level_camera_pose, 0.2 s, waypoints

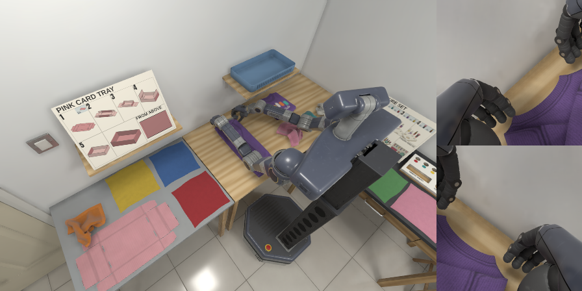R 156 1181 1093, -21 98 1, -71 -16 68, 44, tips 15 17 124, 21 76 125, 4 76 126, -12 77 121, -28 79 110. L 35 1174 1004, 9 99 13, 36 9 -93, 43, tips 15 -18 124, 21 -76 125, 4 -76 125, -12 -77 121, -28 -78 110. Base. Camera 1225, 2 81 58, 100 -2 0
R539795523479598501429484568044t500500500i500500500m500500500r500500500l500500500 L509794501509599513536509407043t500500500i500500500m500500500r500500500l500500500 B500500500

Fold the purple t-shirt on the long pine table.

Rm500501500l500501500 L506795505509599513538509408044r500501500
